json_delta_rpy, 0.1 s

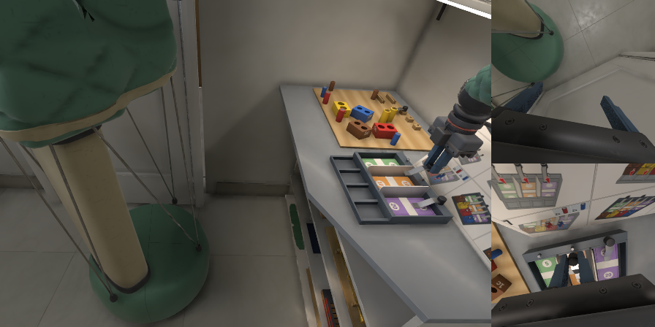R 454 -780 871, 1 0 -100, -74 -67 -1, 18. L 13 352 656, 0 0 -100, 0 100 0, 110. Base. Camera -295 -707 1306, 61 44 -65, 63 -77 7

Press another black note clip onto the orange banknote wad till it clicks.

{"right": {"grip": 0.00}}
